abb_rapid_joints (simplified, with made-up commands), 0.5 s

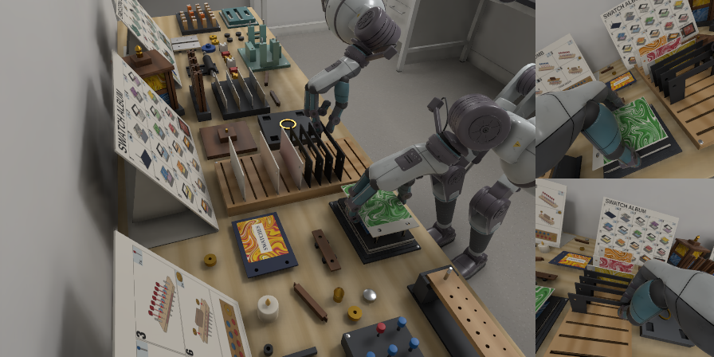R joints 100 41 -77 114 36 -83 100, 764 -54 107, 15 27 -95, 93 -38 4, 0, tips 21 45 153, 25 71 155, 9 55 93. L joints 73 44 -40 106 46 -75 36, 789 196 68, 0 -13 -99, -99 15 -2, 98, tips 21 2 154, 30 -117 154, 6 -115 154. Torso joints 411. Base. Camera 1245 590 650, -33 -66 -67, -89 45 -1
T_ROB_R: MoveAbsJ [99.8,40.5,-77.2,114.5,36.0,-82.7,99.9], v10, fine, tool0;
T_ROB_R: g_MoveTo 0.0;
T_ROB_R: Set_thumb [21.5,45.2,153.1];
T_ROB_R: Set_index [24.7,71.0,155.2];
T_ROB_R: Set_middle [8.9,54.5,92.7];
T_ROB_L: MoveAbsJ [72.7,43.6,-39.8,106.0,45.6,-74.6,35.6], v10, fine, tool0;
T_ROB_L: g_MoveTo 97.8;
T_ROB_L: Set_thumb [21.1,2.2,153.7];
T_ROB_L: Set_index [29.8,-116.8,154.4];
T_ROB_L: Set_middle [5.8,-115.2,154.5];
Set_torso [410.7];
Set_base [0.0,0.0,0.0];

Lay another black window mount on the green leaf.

T_ROB_R: MoveAbsJ [99.9,40.5,-77.2,114.4,36.0,-82.7,99.8], v10, fine, tool0;
T_ROB_R: g_MoveTo 0.6;
T_ROB_R: Set_thumb [21.6,45.1,153.1];
T_ROB_R: Set_index [24.7,71.1,155.2];
T_ROB_R: Set_middle [8.9,54.7,92.4];
T_ROB_L: MoveAbsJ [72.4,43.4,-40.0,105.8,45.3,-74.2,35.6], v20, fine, tool0;
T_ROB_L: g_MoveTo 82.3;
T_ROB_L: Set_thumb [22.1,-13.3,155.4];
T_ROB_L: Set_index [29.2,-104.8,155.4];
T_ROB_L: Set_middle [5.8,-112.4,154.4];
Set_base [0.0,0.1,0.0];
